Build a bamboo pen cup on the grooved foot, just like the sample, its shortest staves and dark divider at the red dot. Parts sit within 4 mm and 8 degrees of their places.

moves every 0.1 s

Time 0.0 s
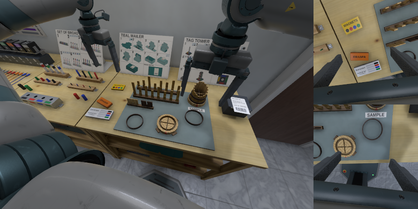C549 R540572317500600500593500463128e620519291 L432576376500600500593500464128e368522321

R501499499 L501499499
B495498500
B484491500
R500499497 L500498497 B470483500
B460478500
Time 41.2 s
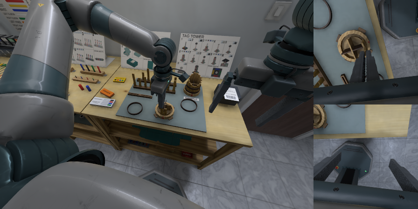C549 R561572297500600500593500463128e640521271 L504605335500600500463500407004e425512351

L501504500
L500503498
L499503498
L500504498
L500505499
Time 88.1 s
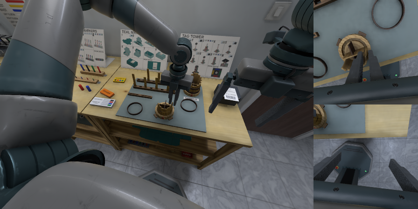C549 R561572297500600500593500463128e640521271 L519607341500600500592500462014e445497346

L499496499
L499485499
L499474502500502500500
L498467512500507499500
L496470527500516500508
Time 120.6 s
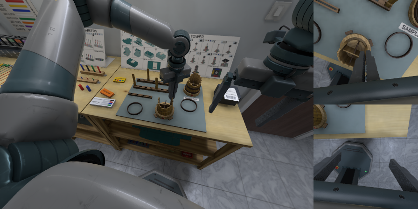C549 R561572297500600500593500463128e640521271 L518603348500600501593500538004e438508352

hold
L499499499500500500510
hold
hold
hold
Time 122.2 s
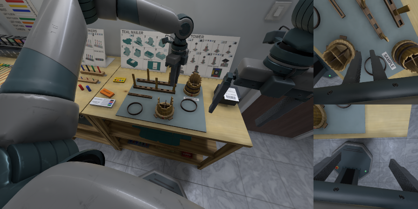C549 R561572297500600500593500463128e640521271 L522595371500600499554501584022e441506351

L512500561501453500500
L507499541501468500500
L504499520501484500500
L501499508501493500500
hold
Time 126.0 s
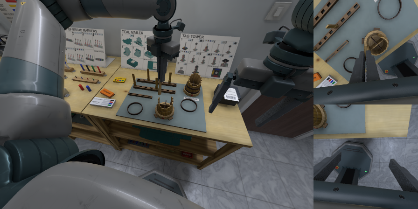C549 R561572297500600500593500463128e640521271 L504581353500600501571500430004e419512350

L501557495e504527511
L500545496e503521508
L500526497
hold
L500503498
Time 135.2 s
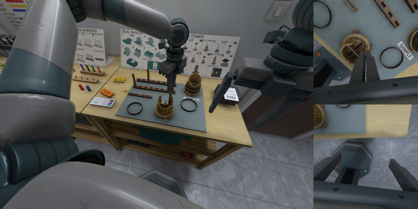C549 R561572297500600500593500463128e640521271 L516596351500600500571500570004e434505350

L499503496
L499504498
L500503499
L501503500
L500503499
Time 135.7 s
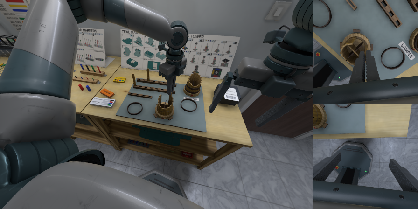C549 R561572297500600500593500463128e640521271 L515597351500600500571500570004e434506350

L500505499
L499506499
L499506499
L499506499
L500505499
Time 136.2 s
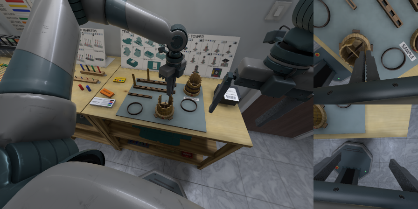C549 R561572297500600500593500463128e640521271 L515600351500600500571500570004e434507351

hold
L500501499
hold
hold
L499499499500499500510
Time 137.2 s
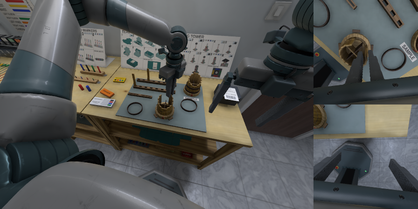C549 R561572297500600500593500463128e640521271 L516601351500600500571500571014e435508351

L500494499
L499484499
L500478505500498500500
L500480516500495500500
L502487536500490500508e502501501
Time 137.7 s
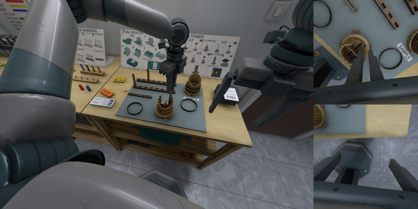C549 R561572297500600500593500463128e640521271 L516595354500600500569500573014e434506350

L504494558500483500500e508507504
L505498575500477500500e515512507
L506499584500474500500e521516509
L506500587501472500500e528519510
L506500589501472500500e535522510
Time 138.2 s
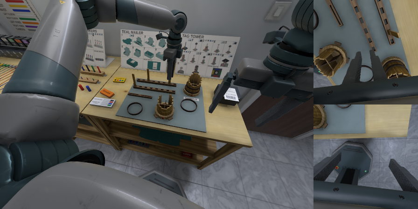C549 R561572297500600500593500463128e640521270 L518594384500600499542501591022e439510352

L505501580501475500500e538524509
L504502566501480500500e536523507
L502503544502487500500e527517505
L501503523502493500500
hold
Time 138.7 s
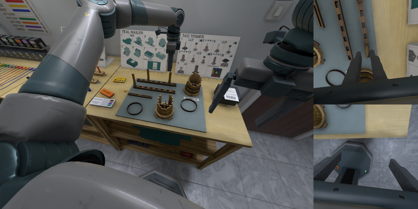C549 R561572296500600500593500463128e640521270 L519595406500600499520501598022e451517355

hold
hold
hold
L500506500
L500513500
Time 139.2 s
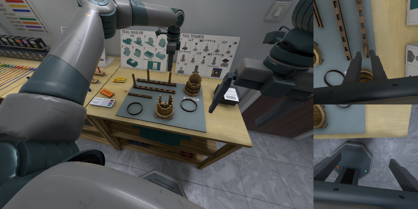C549 R561572296500600500593500463128e640521270 L519596406500600500520500598022e451518355

L500520499
L500521499
L500515499
hold
hold
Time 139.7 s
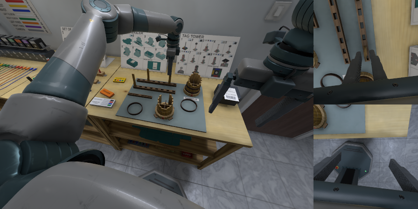C549 R561572296500600500593500463128e640521270 L519603406500600500520500598022e451522356

L499499499500500500478
hold
hold
hold
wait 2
L499487499
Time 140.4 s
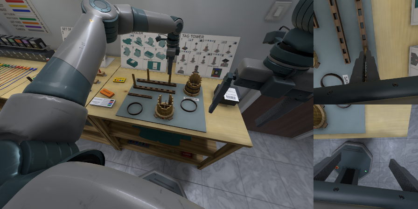C549 R561572296500600500593500463128e640521270 L519603406500600500520500598004e451522356

L499472498500501500500
L498448493500509500500e499476491
L497431484500520500500e495467488
L494422470500539500500e485462485
L491425458500556500500e477466486
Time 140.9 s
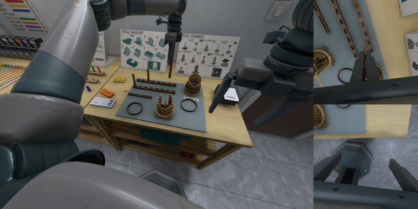C549 R561572296500600500593500463128e640521270 L518581401500600500545500589004e448512353

L488445450500569500500e470477490
L486466447500574500500e468489494
L486485446500576500500e468499498
L487495446499576501500e470506500
L487498446499576501500e473508501
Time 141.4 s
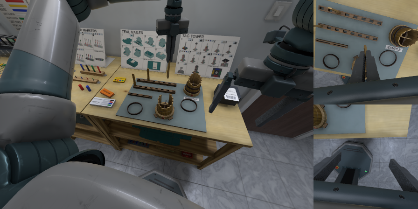C549 R561572297500600500593500463128e640521270 L514569380500600501600500508004e435505350

L487499446499576501500e475509501
L487500445499576500500e478510501
L487500446500575500500e481512502
L489501452500566500500e485512503
L491504461500555500500e490512504
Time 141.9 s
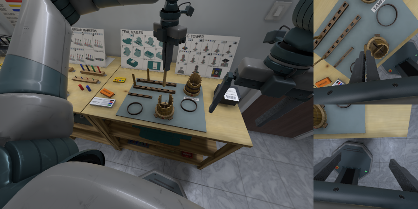C549 R561572297500600500593500463128e640521271 L509569360500600501559501419004e425508350

L494517474499536501500e495515506
L496533485e498520508
L498553492e499527510
L499565494
L499561495
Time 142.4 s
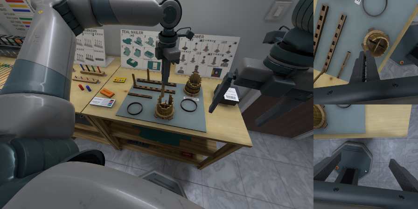C549 R561572297500600500593500463128e640521271 L508586354499600500538500408004e423516352

L499546495
L500526497
hold
L500503498
hold
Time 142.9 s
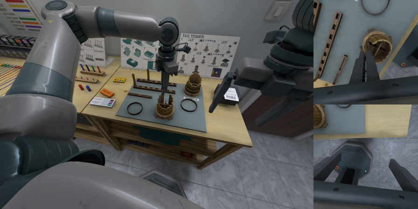C549 R561572297500600500593500463128e640521271 L508596353500600500538500408004e423523355

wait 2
L499500498
L499501496
L499502495500501499500
L499503496
L499503497
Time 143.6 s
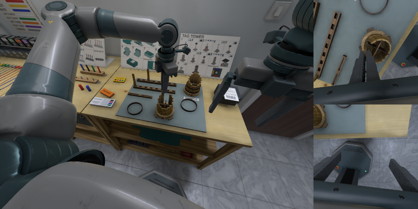C549 R561572297500600500593500463128e640521271 L508596352500600500538500407004e423523355

L499503499500500500500
L499502500
L499503500
L499505499
L499506499
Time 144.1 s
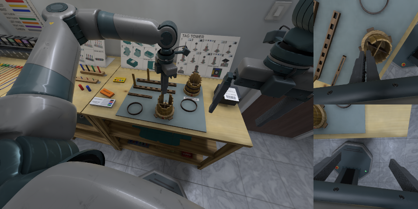C549 R561572297500600500593500463128e640521271 L508598352500600500538500407004e423524355

L499507499
L500507499
L500506499
hold
hold
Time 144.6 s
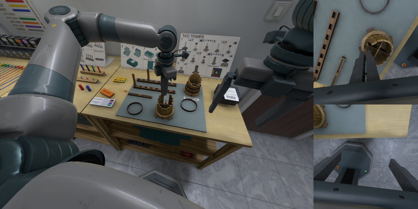C549 R561572297500600500593500463128e640521271 L508601352500600500538500407004e423526355

hold
L499499499500500500510
hold
hold
hold
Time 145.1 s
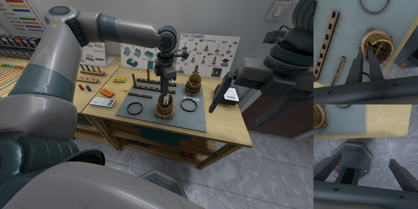C549 R561572297500600500593500463128e640521271 L507601352500600500538500407014e423526355

hold
L500491499
L500482499
L497480501
L493485505500502500508e493493497
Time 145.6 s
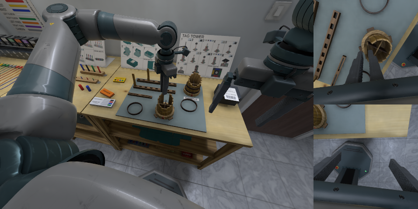C549 R561572297500600500593500463128e640521270 L507597352500600500538500407014e422524355

L479492519500506500500e480499495
L463496536500512500500
L448498550501518500500
L439500558501522500500
L436500561501524500500e454517487
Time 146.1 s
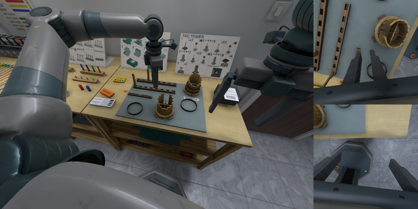C549 R561572297500600500593500463128e640521270 L493595366500600500521500402022e409527351

L435500562501525500500e460515487
L435499562501525500500e466512487
L436499561501524501500e473511489
L444499553501520501500
L455499542501515501500
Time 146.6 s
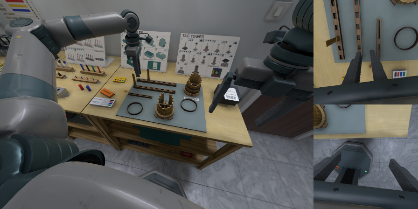C549 R561572297500600500593500463128e640521270 L467595391501600499488499401022e395532346

L472499526501509501500
hold
L496499504
hold
hold
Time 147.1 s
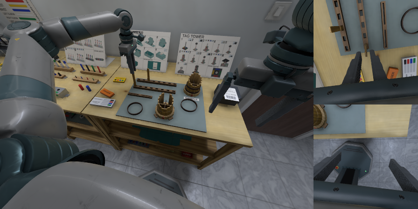C549 R561572297500600500593500463128e640521270 L460596398500600500480500402022e393533345

hold
hold
hold
L502498498
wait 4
L501504498
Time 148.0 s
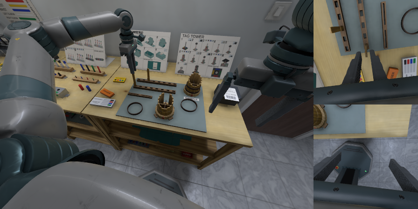C549 R561572297500600500593500463128e640521270 L460595398500600500480500402022e393533345

L501510498
L501515498
L500516498
L500511499
L500506499
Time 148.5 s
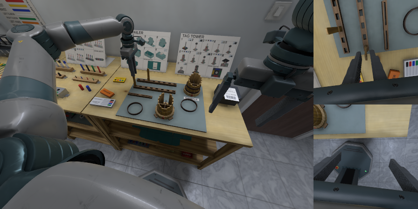C549 R561572297500600500593500463128e640521270 L460601398500600500480500402022e393536346

hold
L500500498500500500478
hold
hold
hold
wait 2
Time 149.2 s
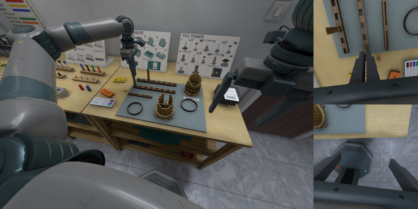C549 R561572297500600500593500463128e640521270 L460601398500600500480500402004e392536346

L501486499
L501471499
L503448497500497500500e507477499
L506431494500491500500e510468498
L516423485500474500500e516461499
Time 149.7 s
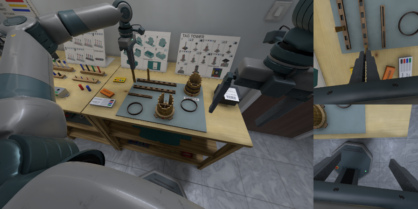C549 R561572297500600500593500463128e640521270 L461585397500600500485500401004e394530345

L526425476500457500500e520459499
L534444469500445500500e521460498
L537465467499441500500e521467499
L537483467499439500500e520475500
L537493467499438500500e520480501
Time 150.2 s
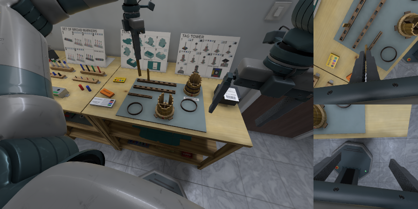C549 R561572297500600500593500463128e640521271 L475567386500600501558501418004e400516344

L537497467499437500500e520481501
L538499466499437499500e521481501
L538499465499437499500e523479500
L538499466500437499500
L538499465499437500500
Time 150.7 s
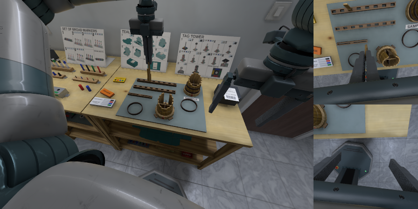C549 R561572297500600500593500463128e640521271 L490567373500600501600500493004e409507344

L538498466499436500500e529475497
L539499465499435499500e532473495
L539499465500435499500e533471493
L538499465500436499500e534471492
L536499467499439500500e535471490
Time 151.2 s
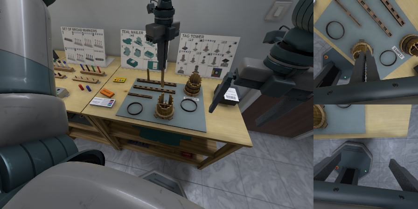C549 R561572297500600500593500463128e640521271 L506567359500600501568500573004e421495342

L527499475499453499500e527479492
L517502484499470500500
L507514492500486499500
L502530496
L500551497
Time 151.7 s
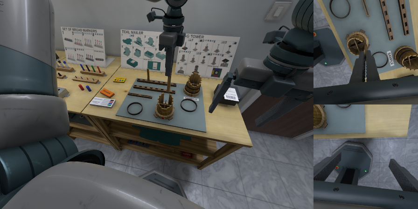C549 R561572297500600500593500463128e640521271 L512573354500600500538500592004e428491340

L500565496e508526518
L500562495e509524517
L500548495
L500528497
hold
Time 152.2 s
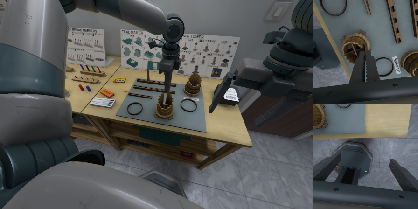C549 R561572297500600500593500463128e640521271 L512594353500600500539500592004e431499346

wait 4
L499499499
hold
L498499500
hold
hold
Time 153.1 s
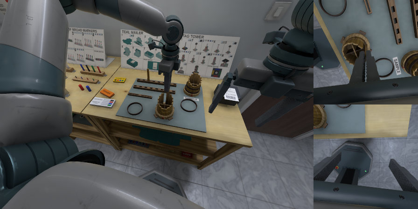C549 R561572297500600500593500463128e640521271 L511594353501600500539500592004e431500346

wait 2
L500500498
L501501497
L501502496
L501503496
L500504498
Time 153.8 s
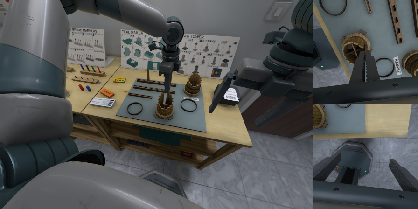C549 R561572297500600500593500463128e640521271 L512595352500600500539500592004e431500346

L500503499
L500503500
L500504500
L500505499
L500506499
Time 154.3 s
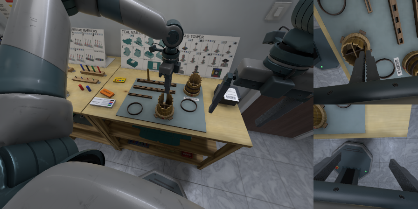C549 R561572297500600500593500463128e640521271 L512597353500600500539500592004e431501347

L500506499
L499506499
L499505499
hold
L500501499
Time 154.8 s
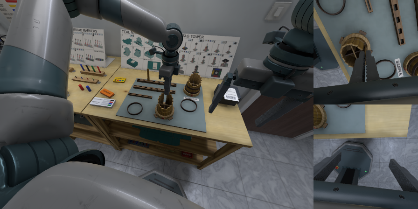C549 R561572297500600500593500463128e640521271 L512599353500600500539500592004e432502348

hold
hold
hold
L500499499500500500510
hold
hold
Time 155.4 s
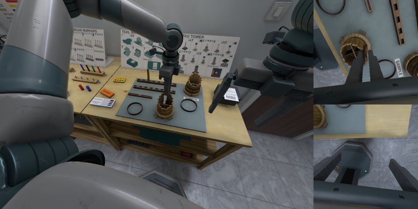C549 R561572297500600500593500463128e640521271 L512600353500600500539500592014e432502348

L499499499
hold
hold
L499498499
L500490499
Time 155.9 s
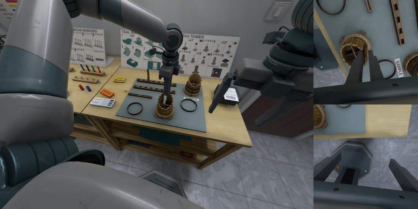C549 R561572297500600500593500463128e640521271 L512599353500600500539500592014e432502348

L499481500
L496478508500499501500
L490482518500498501508
L482490538500497500500e486505500
L473495556500496500500
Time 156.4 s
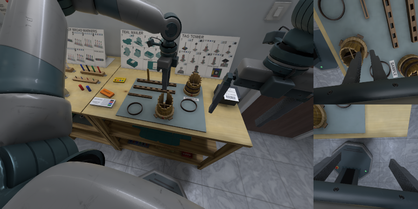C549 R561572297500600500593500463128e640521271 L509593360500600500537500593022e429501347

L467498570500494500500
L464499576500492500500
L463500578501491500500
L463500579501491500500e494520508
L462500578501492501500e501520509
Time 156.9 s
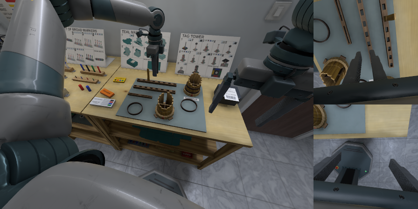C549 R561572297500600500593500463128e640521270 L494593391500600499526501596022e421508349

L464499576501493501500e509519510
L469501565501495501500e512519510
L476503551502496500500
L485503531
hold
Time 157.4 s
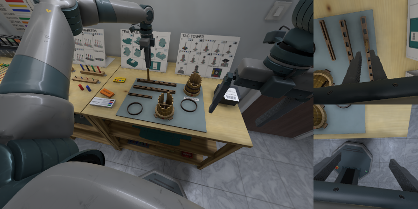C549 R561572296500600500593500463128e640521270 L483594413500600499520500598022e424515352

L498499504
hold
hold
hold
hold
L500504499
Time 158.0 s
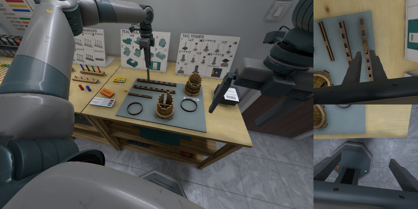C549 R561572297500600500593500463128e640521270 L483594414500600500520500598022e424515352

L500510499
L500516499
L500517499
L501512499
hold
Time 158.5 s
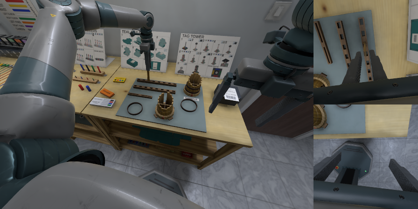C549 R561572296500600500593500463128e640521270 L483599414500600500520500598022e424518353

hold
L500499498500500500478
hold
hold
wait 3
L500486499
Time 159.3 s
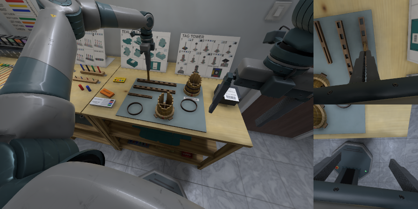C549 R561572297500600500593500463128e640521270 L483600414500600500520500598004e424518353

L500471498500501501500
L501446496500504500500e507477493
L504428492500511500500e510469490
L508416480500529500500e507465487
L514415467500548501500e505467486
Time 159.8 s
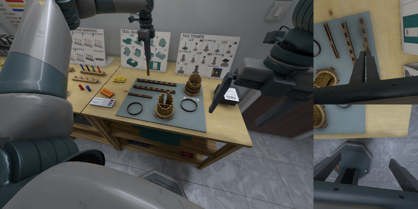C549 R561572296500600500593500463128e640521270 L484579412500600500531500595004e425509350

L518431455500564501500e500474487
L521452449500572501500e497483491
L522474446499576500500e494493495
L522488446499577500500e494500499
L522496445499577500500e495505501
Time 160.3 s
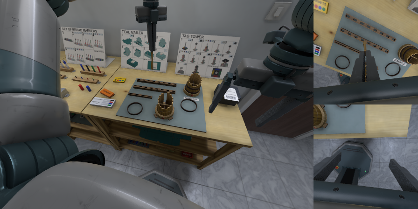C549 R561572297500600500593500463128e640521271 L493560393500600501596500528004e422501345

L522499445499577500500e498507503
L522500445499578500500e501508504
L522500445499578500500e504508505
L522500445499578500500e508508506
L522500446499576500500e511508507
